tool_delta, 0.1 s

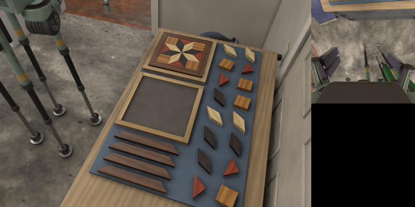R -181 659 1054, 0 100 0, -36 0 -93, 120. Base. Camera 878, 0 79 61, 100 0 0

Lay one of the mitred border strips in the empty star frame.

R500500500500500500500 B503500500
